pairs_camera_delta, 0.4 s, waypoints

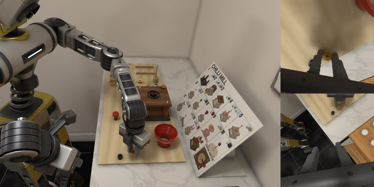R -186 175 571, 13 43 89, 93 25 -26, 42. L -26 224 833, -5 81 58, 77 41 -49, 24. Camera 706, 6 -81 -58

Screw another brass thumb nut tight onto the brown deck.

R: position x=+0 y=+0 z=+0 | L: position x=+71 y=-124 z=+37 rotation rx=+1.3 ry=-17.3 rz=-12.2 grip=-24
